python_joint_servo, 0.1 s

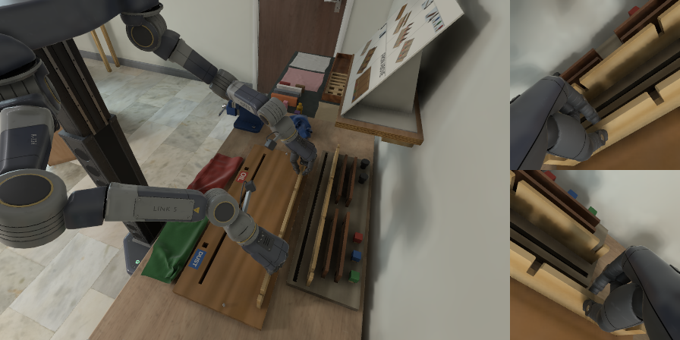R joints 36 83 -111 69 56 -38 56, 657 -217 84, 5 0 -100, 100 -1 5, 0, tips 15 38 123, 16 56 124, 6 45 63, -10 43 56, -22 42 51. L joints 20 52 -60 67 20 -63 37, 658 115 85, 5 0 -100, -100 1 -5, 0, tips 16 -38 124, 16 -56 124, 7 -45 63, -10 -43 56, -22 -42 51. Torso joints 693. Base. Camera 700 -485 720, -23 64 -74, 94 35 1
right.servo_j([0.630, 1.444, -1.943, 1.196, 0.969, -0.670, 0.984])
right.gripper.move(0.000)
right.move_thumb(0.015, 0.038, 0.123)
right.move_index(0.016, 0.056, 0.124)
right.move_middle(0.006, 0.045, 0.063)
right.move_ring(-0.010, 0.043, 0.056)
right.move_little(-0.022, 0.042, 0.051)
left.servo_j([0.347, 0.899, -1.043, 1.161, 0.350, -1.103, 0.644])
left.gripper.move(0.000)
left.move_thumb(0.016, -0.038, 0.124)
left.move_index(0.016, -0.056, 0.124)
left.move_middle(0.007, -0.045, 0.063)
left.move_ring(-0.010, -0.043, 0.056)
left.move_little(-0.022, -0.042, 0.051)
torso.move(0.693)
base.move(0.000, 0.000, 0.000)

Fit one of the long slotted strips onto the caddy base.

right.servo_j([0.629, 1.437, -1.944, 1.194, 0.960, -0.667, 0.989])
right.gripper.move(0.001)
right.move_thumb(0.017, 0.056, 0.116)
right.move_index(0.019, 0.038, 0.116)
right.move_middle(0.006, 0.045, 0.062)
right.move_little(-0.021, 0.041, 0.052)
left.servo_j([0.347, 0.896, -1.044, 1.155, 0.347, -1.095, 0.645])
left.move_thumb(0.020, -0.056, 0.116)
left.move_index(0.020, -0.036, 0.116)
left.move_middle(0.006, -0.045, 0.063)
left.move_ring(-0.011, -0.044, 0.055)
